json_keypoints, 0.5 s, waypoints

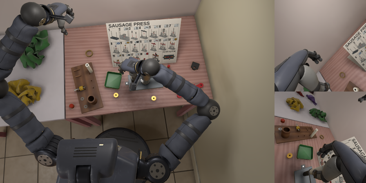R 481 -36 958, -2 3 -100, 42 91 2, 44, tips 15 17 125, 24 76 126, 7 77 126, -10 40 66, -22 40 59. L 599 238 1152, 0 0 -100, -100 0 0, 67, tips 15 -6 124, 24 -88 126, 7 -88 125, -10 -41 66, -21 -39 60. Base. Camera 150 -136 1869, 26 4 -96, 15 -99 0
{"right": {"points": [482.9, -38.7, 1077.8, 467.4, -64.6, 957.3, 494.2, -6.6, 958.4], "thumb": [14.9, 17.5, 124.5], "index": [23.9, 76.3, 125.9], "middle": [6.6, 76.5, 125.7], "ring": [-9.8, 39.9, 66.0], "little": [-21.7, 39.6, 59.3]}, "left": {"points": [598.6, 238.5, 1272.3, 555.1, 238.4, 1152.2, 642.2, 238.4, 1152.3], "thumb": [15.2, -5.5, 124.3], "index": [23.9, -87.6, 125.5], "middle": [6.6, -87.6, 125.5], "ring": [-10.2, -40.5, 65.9], "little": [-21.1, -38.9, 59.7]}, "base": [0.0, 0.0, 0.000]}

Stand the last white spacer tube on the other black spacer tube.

{"right": {"points": [503.2, 137.8, 1060.4, 485.1, 111.2, 940.5, 520.3, 164.7, 940.4], "thumb": [15.0, 17.3, 124.5], "index": [23.8, 76.4, 125.9], "middle": [6.6, 76.6, 125.7], "ring": [-9.9, 39.9, 66.0], "little": [-21.6, 39.6, 59.4]}, "left": {"points": [598.6, 239.4, 1272.0, 555.3, 239.2, 1151.9, 642.4, 239.2, 1152.1], "thumb": [15.7, -5.9, 124.3], "index": [23.9, -87.2, 125.5], "ring": [-10.2, -40.6, 66.0], "little": [-20.8, -38.8, 59.6]}}
